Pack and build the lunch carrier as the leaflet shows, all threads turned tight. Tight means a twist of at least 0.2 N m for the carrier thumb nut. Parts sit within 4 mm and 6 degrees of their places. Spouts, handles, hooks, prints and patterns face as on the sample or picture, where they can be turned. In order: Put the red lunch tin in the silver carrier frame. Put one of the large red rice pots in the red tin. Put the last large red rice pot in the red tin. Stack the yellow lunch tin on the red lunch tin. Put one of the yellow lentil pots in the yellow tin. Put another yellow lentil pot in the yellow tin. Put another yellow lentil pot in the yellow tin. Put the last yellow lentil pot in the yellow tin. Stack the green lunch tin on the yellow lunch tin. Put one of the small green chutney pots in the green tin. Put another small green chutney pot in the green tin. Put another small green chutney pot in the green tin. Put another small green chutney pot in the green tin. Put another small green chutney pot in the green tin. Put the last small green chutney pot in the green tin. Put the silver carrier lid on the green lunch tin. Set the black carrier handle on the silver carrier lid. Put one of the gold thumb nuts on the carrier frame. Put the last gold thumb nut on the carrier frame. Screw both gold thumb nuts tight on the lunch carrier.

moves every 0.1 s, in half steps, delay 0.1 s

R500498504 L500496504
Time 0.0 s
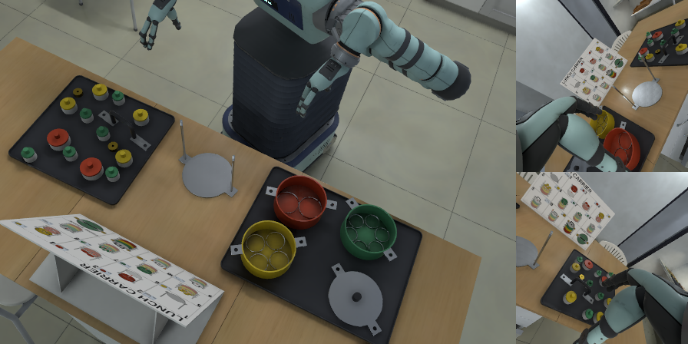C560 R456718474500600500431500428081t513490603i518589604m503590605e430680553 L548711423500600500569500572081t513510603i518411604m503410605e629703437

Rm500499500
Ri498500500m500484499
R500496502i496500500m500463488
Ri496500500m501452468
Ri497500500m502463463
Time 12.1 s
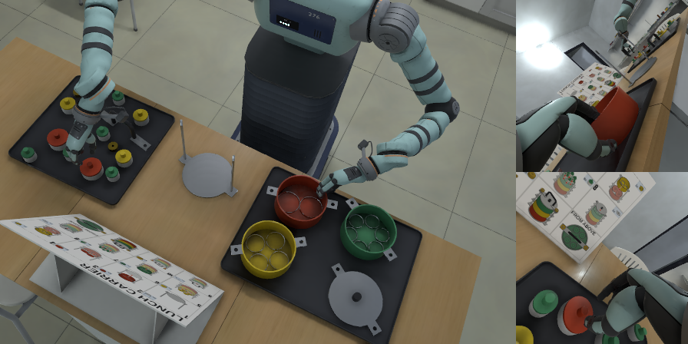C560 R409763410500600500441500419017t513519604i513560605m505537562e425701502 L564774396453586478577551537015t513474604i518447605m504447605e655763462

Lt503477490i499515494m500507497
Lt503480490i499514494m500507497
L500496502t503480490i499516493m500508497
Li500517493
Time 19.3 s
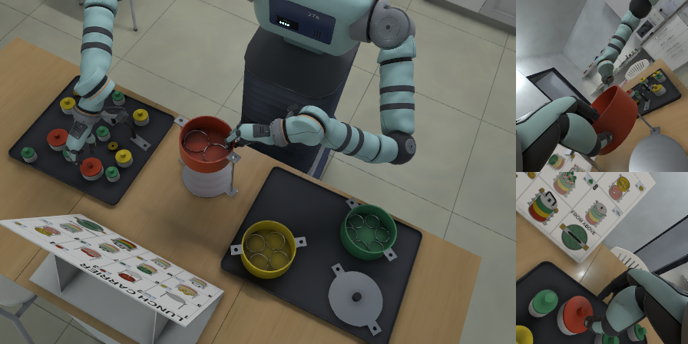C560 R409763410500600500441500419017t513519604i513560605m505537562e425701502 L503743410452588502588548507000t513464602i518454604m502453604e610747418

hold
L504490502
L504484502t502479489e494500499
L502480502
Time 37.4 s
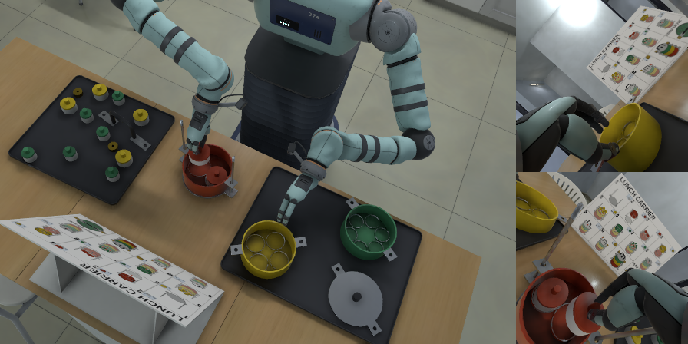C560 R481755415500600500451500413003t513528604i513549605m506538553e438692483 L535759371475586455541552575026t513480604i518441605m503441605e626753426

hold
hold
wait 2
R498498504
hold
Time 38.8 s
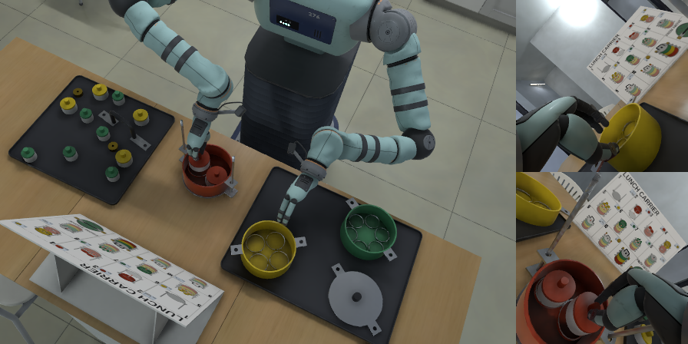C560 R480764415499600497451497413003t513528604i513549605m506538553e437696483 L535759371475586455541552575026t513480604i518441605m503441605e626753426

R500516502
R502512502t501508498i501491497
R502506502t500503499i500497499
R500502502t500499500i500501500
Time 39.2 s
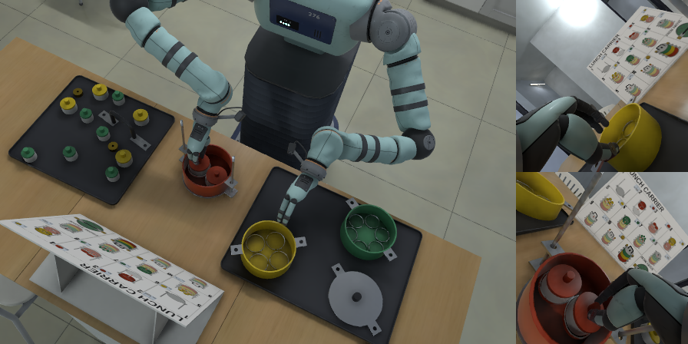C560 R481769415499600497451497413003t513528604i513549605m506538553e438699482 L535759371475586455541552575026t513480604i518441605m503441605e626753426

Rt500499500
Rt500498500i500502500
Rt500498500i500502500
Rt500497500i500503500
Rt500499500i500503500m500500501
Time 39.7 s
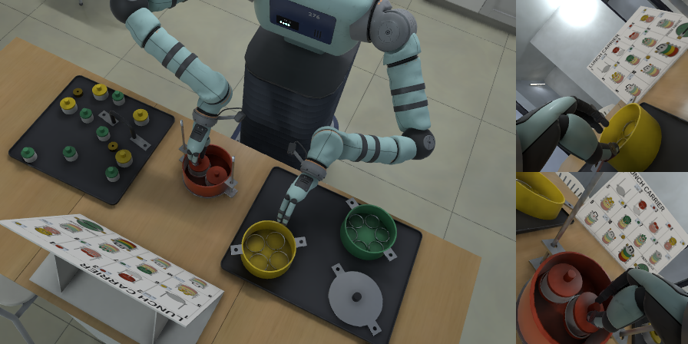C560 R480769415499600497451497413008t513525604i513552606m506538553e438700482 L535759371475586455541552575026t513480604i518441605m503441605e626753426

R502494502m500499505
R502482502
R500464502
R500438502m499499505
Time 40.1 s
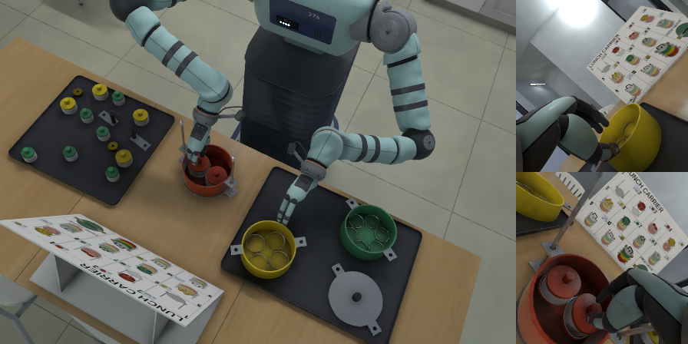C560 R481767415499600497451497413009t513524604i513555606m506537557e438699482 L535759371475586455541552575026t513480604i518441605m503441605e626753426

R500414504
R500398504m500500504
R495390506m500500502
R487392513
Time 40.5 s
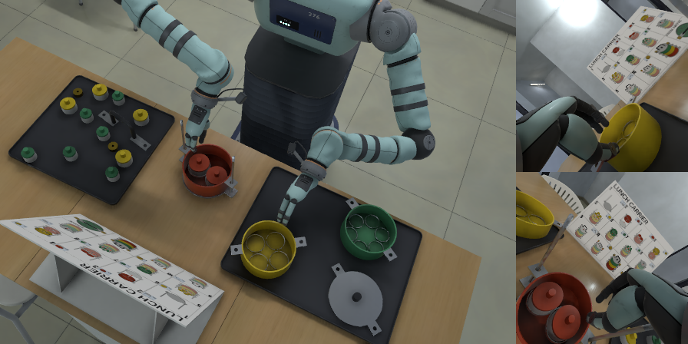C560 R480748415499600497451497413009t513524604i513555606m505537561e437689485 L535759371475586455541552575026t513480604i518441605m503441605e626753426

R471400525500502500500m500500501
R451420543500506500500
R434446557502510500500t500496500i499503500
R421476564502514500500t500494500i499505500
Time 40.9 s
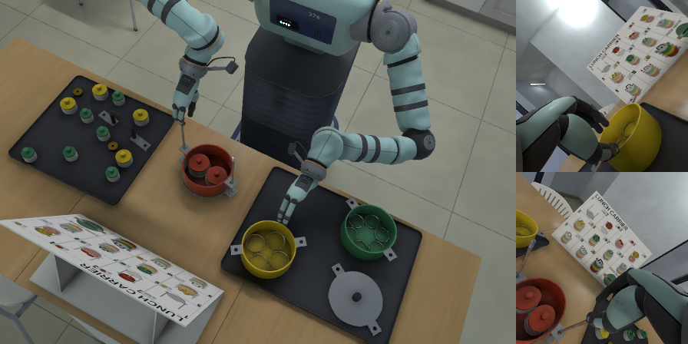C560 R472728422499600496449497414009t513524604i513555606m505536562e434678496 L535759371475586455541552575026t513480604i518441605m503441605e626753426

R416498567502516500500
R416514569502516500500i500503500
R416522567502514500500
R418522568502512500500
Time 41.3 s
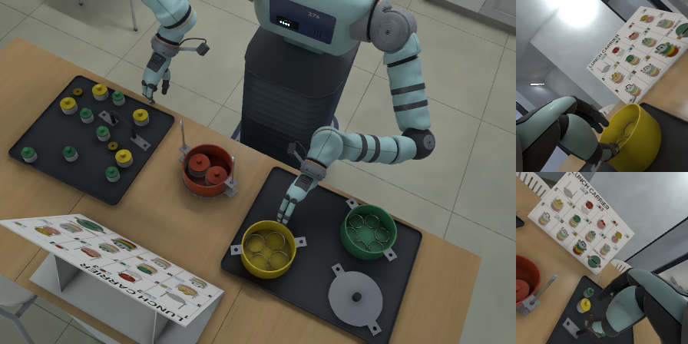C560 R454729436499600497439497420017t513519604i512560606m505537562e426679516 L535759371475586455541552575026t513480604i518441605m503441605e626753426

R418522568502512500500
R418522568502514500500
R418522568502514500500
R418520568502512500500
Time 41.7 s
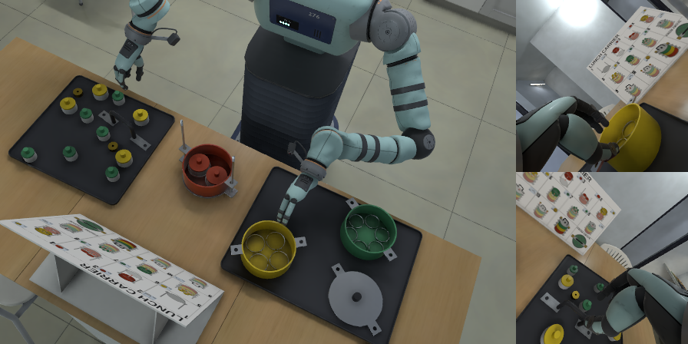C560 R435735451500600498432498427017t513519604i513560606m505537562e424683537 L535759372475586455541552575026t513480604i518441605m503441605e626753426

R418522568502514500500
R421524566502516500500
R423532562502516500500
R430550557502512500500
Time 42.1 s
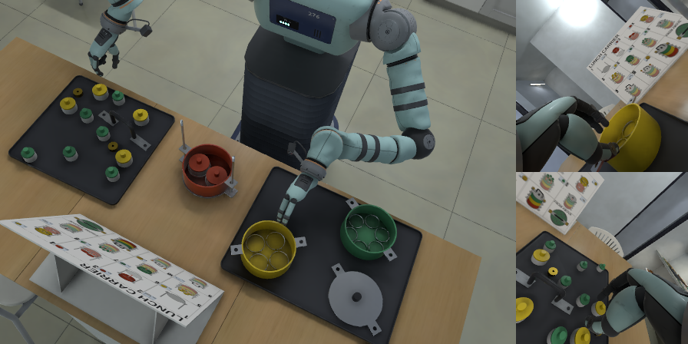C560 R417741465500600499424500434017t513519604i513560606m505537562e427685554 L535759372475586455541552575026t513480604i518441605m503441605e626753426

R443564548500508500500
R462574532
R480572518
R495552510
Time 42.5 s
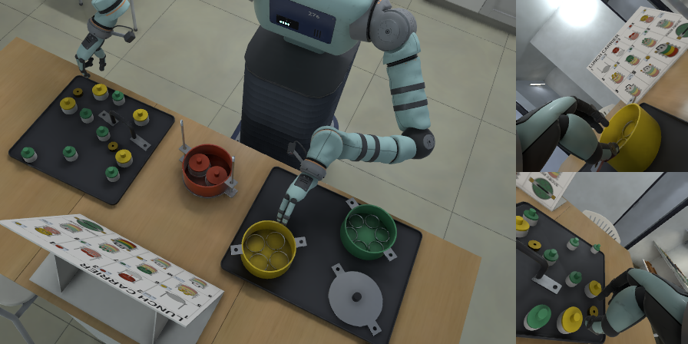C560 R405756474501600500421500438017t513518604i513560606m505537562e429685560 L535759372475586455541552575026t513480604i518441605m503441605e626753426

R500528504
R502510502
hold
hold
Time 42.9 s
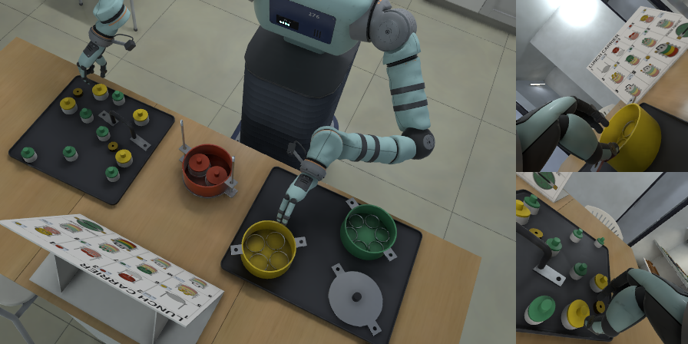C560 R405763475500600500421500438017t513518604i513560606m505537562e428686558 L535759372475586455541552575026t513480604i518441605m503441605e626753426

hold
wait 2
R504494498
hold
hold
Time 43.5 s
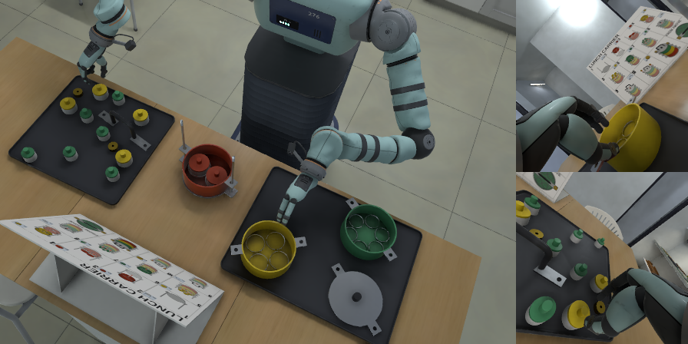C560 R405762475500600500421500438017t513518604i513560606m505537562e428686557 L535759372475586455541552575026t513480604i518441605m503441605e626753426

L502506500
L502516500
L500530500
L500542500
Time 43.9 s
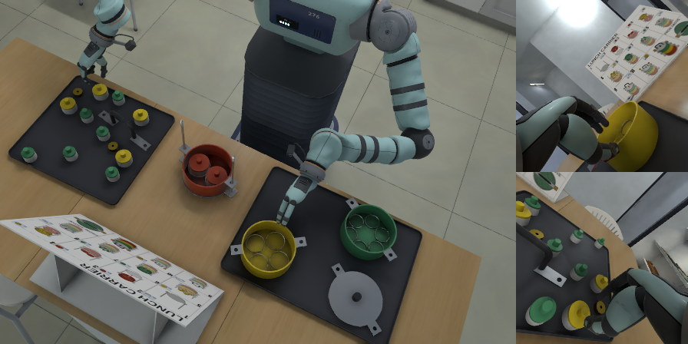C560 R405762475500600500421500438017t513518604i513560606m505537562e428686557 L535762371475586455541552575026t513480604i518441605m503441605e626754426

L502544500
L502542500t500498500i500503500m500502500e501510510
L502532502t500496500i500505500m500505500e499506506
L502522502t500496500i500505500
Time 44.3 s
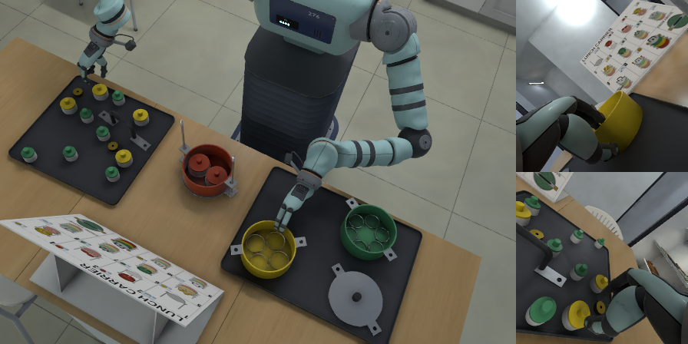C560 R405762475500600500421500438017t513518604i513560606m505537562e428686557 L535772371475586455541552575025t513479604i518442605m503442605e627757429

Lt500496500i500505500m500505500
L502500500t500497500i500499500
Lt500496499i499504499m500501500
Lt501484495i499512496m501505498
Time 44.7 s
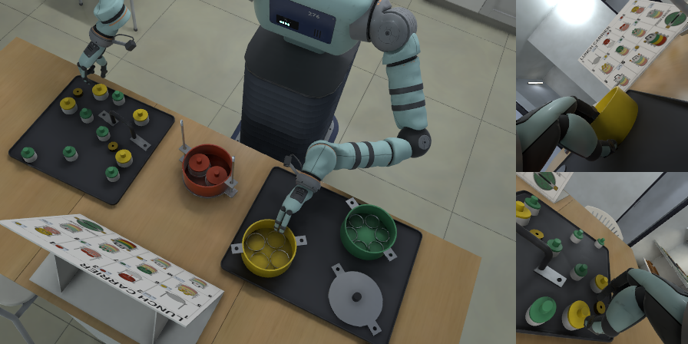C560 R405762475500600500421500438017t513518604i513560606m505537562e428686557 L535774371475586455541552575016t513475604i518446606m503447605e627758430

Lt503474489i499520492m501509496
Lt504472486i499520491m501510495
Lt503479489m500507497
L502496502t503479489i498516492m500508497
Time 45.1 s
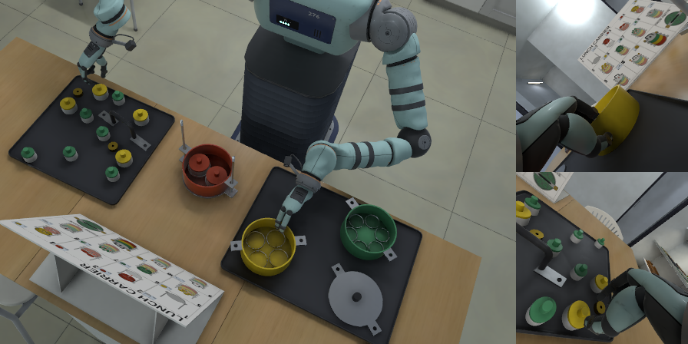C560 R405762475500600500421500438017t513518604i513560606m505537562e428686557 L535775371475586455541551575000t514464601i519454603m504451603e627758430

Lt503479489
Lm500509496
L502494502
L502484500
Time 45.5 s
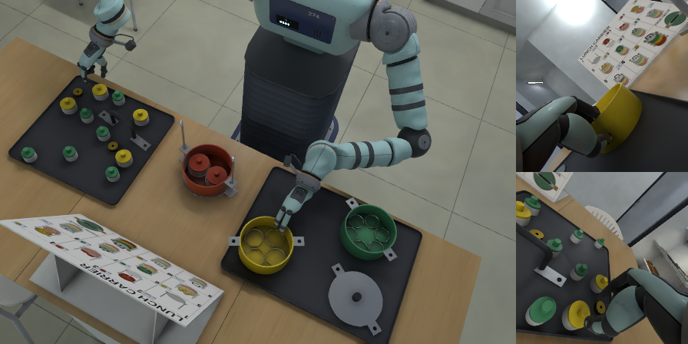C560 R405762475500600500421500438017t513518604i513560606m505537562e428686557 L535774371475586455541551575000t513464601i520455603m504451604e627758430

L502474500
L502468502
L502468502
L502478502
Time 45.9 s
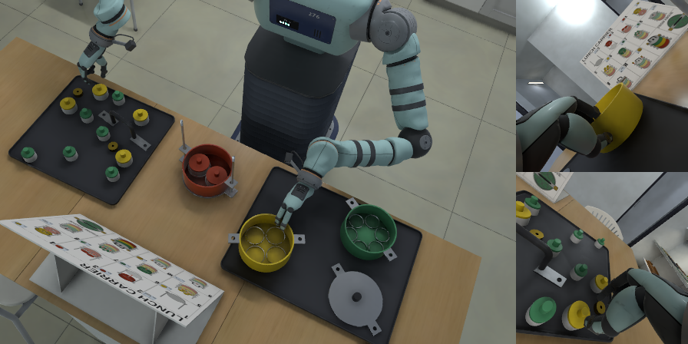C560 R405762475500600500421500438017t513518604i513560606m505537562e428686557 L535770371476586455542551575000t513465601i520455603m504451604e627757429

hold
hold
Lt505478488i496516492m500510495
L502494502
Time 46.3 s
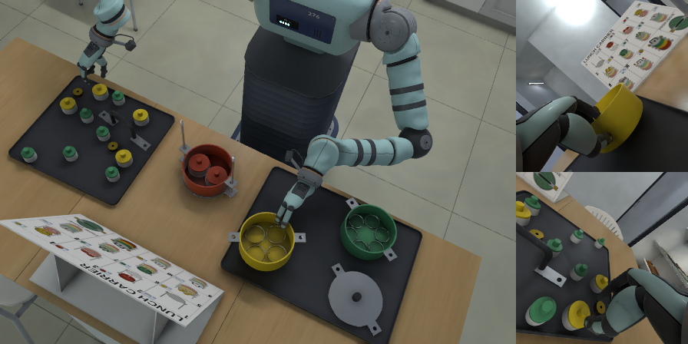C560 R405762475500600500421500438017t513518604i513560606m505537562e428686557 L535768371476586455542551575000t513465601i520455603m504451604e627756428

L502484502
L502470502
L502448500
L502428502e493472475
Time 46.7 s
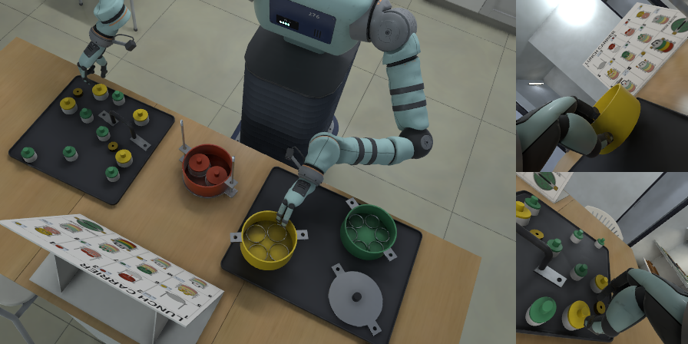C560 R405762475500600500421500438017t513518604i513560606m505537562e428686557 L535764371476586455542551575000t514465602i519455603m503452604e626756428

L497412508e487466470
L493402513e475466469
L485402525e463470470
R502498502 L478408534500502502500e457474471
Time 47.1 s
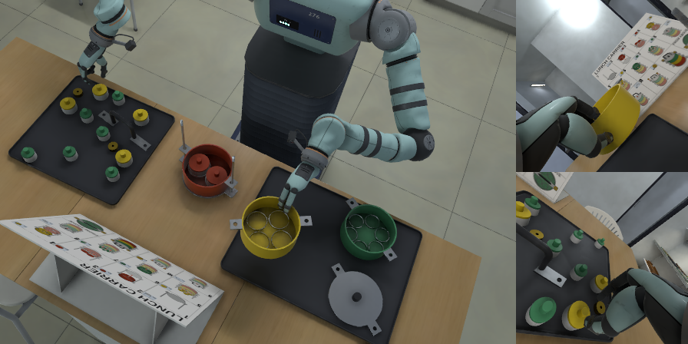C560 R405762475500600500421500438017t513518604i513560606m505537562e428686557 L533745373475586455541551575000t514465602i519455603m503452604e623749422

L476422538500510502500
L474436539500520500500
L471446545500528500500
L466450551500532502500
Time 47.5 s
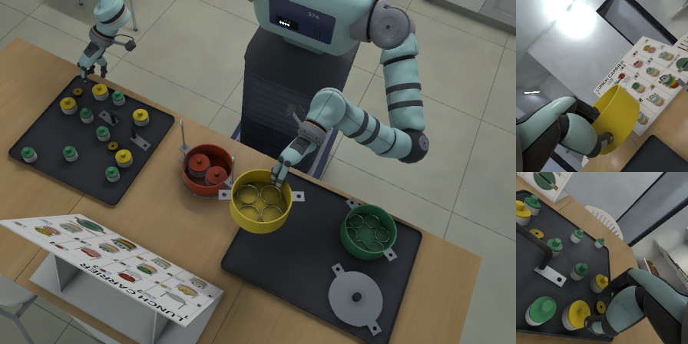C560 R405762475500600500421500438017t513518604i513560606m505537562e428686557 L527730381471586458549551571000t514465602i519455604m503453604e616743416

L459454560502534502500
L452458569502534502500
L448460573502534502500
L450462573502534502500
